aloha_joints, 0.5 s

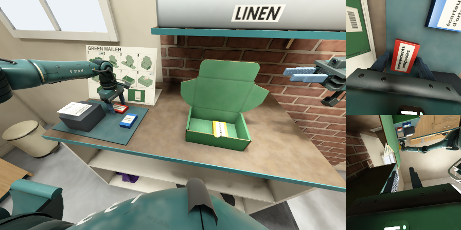R joints 114 60 -123 66 11 86 83, 517 -290 261, 3 100 -8, -100 3 -2, 32. L joints 107 50 -122 72 -73 76 -81, 540 386 23, -1 0 -100, -99 15 1, 72. Torso joints 292. Base. Head 10 42. Camera 112 14 406, 73 13 -67, 17 -99 0
[1.870, 0.867, -2.132, 1.259, -1.276, 1.329, -1.420, 0.66, 1.982, 1.039, -2.145, 1.147, 0.198, 1.499, 1.446, 0.29, 0.292, 0.000, 0.000, 0.000, 0.173, 0.733]

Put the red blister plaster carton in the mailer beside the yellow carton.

[1.871, 0.867, -2.132, 1.262, -1.276, 1.330, -1.419, 0.58, 1.982, 1.039, -2.145, 1.147, 0.198, 1.499, 1.446, 0.29, 0.292, 0.000, 0.000, 0.000, 0.172, 0.733]
